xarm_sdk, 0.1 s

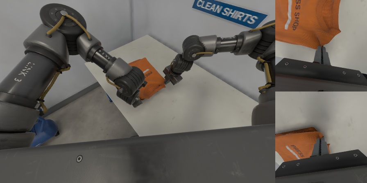R 507 -238 115, 18 9 -98, -87 -45 -21, 4. L 400 -21 115, 36 -16 -92, -86 -44 -26, 3. Base. Head -5 58. Camera 119 -6 645, 53 -5 -85, -9 -100 0
right.set_servo_cartesian([506.9, -238.1, 114.6, -168.1, -0.1, -62.6])
right.set_gripper_position(27)
left.set_servo_cartesian([399.7, -20.7, 115.1, -164.2, -17.5, -67.5])
left.set_gripper_position(21)
base.move(0.0, 0.0, 0.0)
head.move(-5.0, 58.0)

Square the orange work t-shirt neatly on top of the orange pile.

right.set_servo_cartesian([503.9, -240.0, 114.4, -168.1, -0.2, -62.5])
right.set_gripper_position(7)
left.set_servo_cartesian([398.9, -20.8, 114.9, -164.2, -17.5, -67.5])
left.set_gripper_position(8)
